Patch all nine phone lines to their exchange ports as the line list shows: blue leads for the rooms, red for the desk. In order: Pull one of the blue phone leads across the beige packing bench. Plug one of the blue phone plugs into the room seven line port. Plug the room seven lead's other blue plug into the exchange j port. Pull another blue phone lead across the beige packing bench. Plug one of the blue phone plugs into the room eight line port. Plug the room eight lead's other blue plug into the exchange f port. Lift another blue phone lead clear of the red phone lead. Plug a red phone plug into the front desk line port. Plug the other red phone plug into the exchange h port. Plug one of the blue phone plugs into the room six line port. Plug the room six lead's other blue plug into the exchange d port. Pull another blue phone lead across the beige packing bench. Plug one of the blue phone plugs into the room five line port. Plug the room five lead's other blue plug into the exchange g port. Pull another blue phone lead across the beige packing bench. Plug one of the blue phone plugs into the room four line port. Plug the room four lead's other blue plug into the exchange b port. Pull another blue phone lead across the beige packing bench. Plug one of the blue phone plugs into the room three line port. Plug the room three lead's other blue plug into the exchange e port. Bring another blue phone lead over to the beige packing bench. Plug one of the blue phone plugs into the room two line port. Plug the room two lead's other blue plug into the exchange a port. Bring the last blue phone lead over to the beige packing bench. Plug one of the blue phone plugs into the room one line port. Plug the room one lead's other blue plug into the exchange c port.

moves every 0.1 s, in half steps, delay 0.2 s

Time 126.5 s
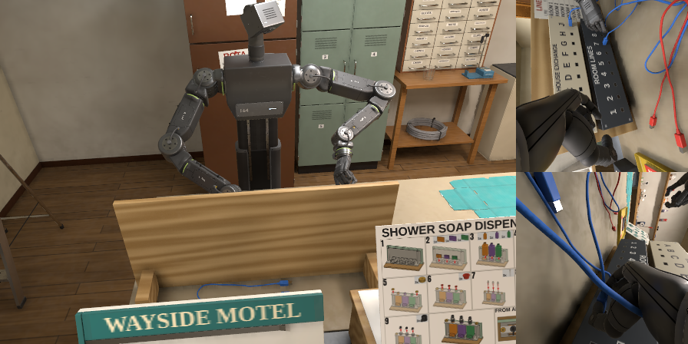C533 R493736503505567426600500507005t515526591i515549592m505538553r492537546l482535542e412677572 L576707537550568447573500569016t514481591i514440591m505463563r492466555l482467550e621654627

R501500496486492500500
R499500496
R501500496
R499498494
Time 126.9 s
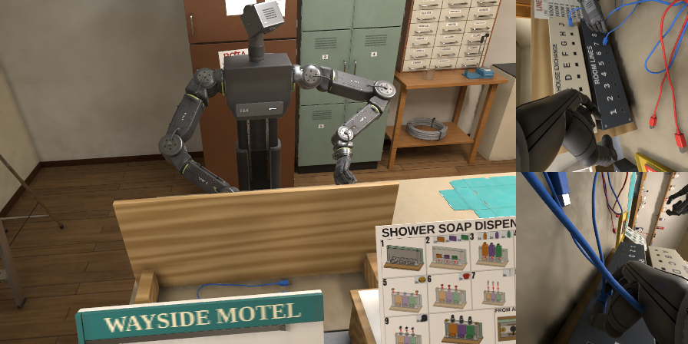C533 R493736501509561421599501511005t515526591i515549592m505539553r492537546l482535542e412678573 L576707537550568447573500569016t514481591i514440591m505463563r492466555l482467550e621654627

R499498494
R499498494
R501498494
R501498494
